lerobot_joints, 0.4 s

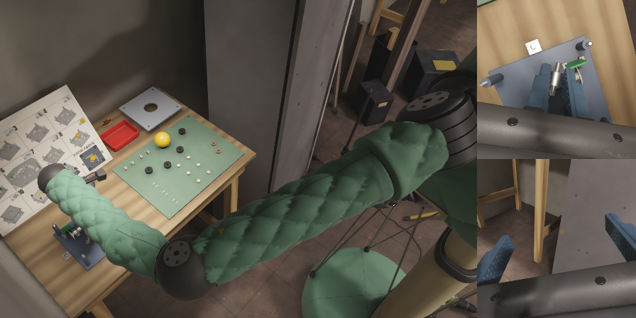R joints -44 21 -20 101 164 -29 -7, 243 -120 693, 80 58 -14, 59 -73 34, 110. L joints 46 69 -60 69 100 -84 55, 688 734 956, -14 -34 -93, -88 47 -3, 15. Torso joints 892. Base. Camera -18 894 1983, 44 -45 -78, -69 -72 3
{"right_j1.pos": -44.0, "right_j2.pos": 20.7, "right_j3.pos": -19.7, "right_j4.pos": 101.1, "right_j5.pos": 163.9, "right_j6.pos": -29.5, "right_j7.pos": -7.0, "right_grip.pos": 100, "left_j1.pos": 45.9, "left_j2.pos": 69.4, "left_j3.pos": -60.3, "left_j4.pos": 68.8, "left_j5.pos": 100.3, "left_j6.pos": -83.7, "left_j7.pos": 54.6, "left_grip.pos": 14, "t1.pos": 891.8, "forward.pos": 0.0, "left.pos": 0.0, "turn_left.pos": 0.0}

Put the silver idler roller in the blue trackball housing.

{"right_j1.pos": -44.0, "right_j2.pos": 20.7, "right_j3.pos": -19.7, "right_j4.pos": 101.1, "right_j5.pos": 164.0, "right_j6.pos": -29.5, "right_j7.pos": -7.0, "right_grip.pos": 100, "left_j1.pos": 48.0, "left_j2.pos": 68.1, "left_j3.pos": -62.8, "left_j4.pos": 61.4, "left_j5.pos": 96.2, "left_j6.pos": -86.4, "left_j7.pos": 40.6, "left_grip.pos": 11, "t1.pos": 891.7, "forward.pos": 0.0, "left.pos": 0.0, "turn_left.pos": 0.0}
